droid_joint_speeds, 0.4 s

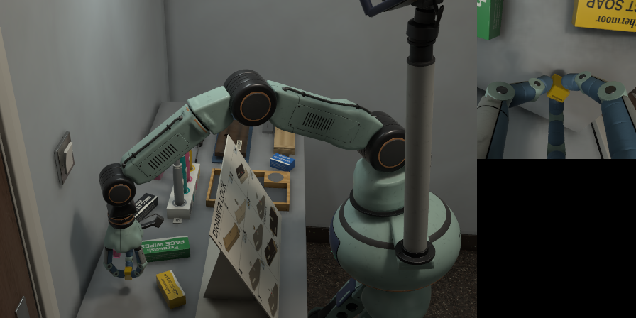R joints -21 52 67 -3 55 -72, 578 227 57, -1 0 -100, -8 100 0, 13, tips 0 -13 145, 14 7 146, -13 7 145. Torso joints 288. Base. Camera 224 1356 1099, 7 -84 -53, -100 -8 0

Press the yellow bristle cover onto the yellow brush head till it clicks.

[0.37, -0.36, 0.25, 0.07, 0.10, 0.30, 1.00, 0.000, 0.000, 0.000, 0.000, 0.000, 0.000, 0.000, 0.000, 0.000, 0.000, 0.000, 0.000, 0.000]
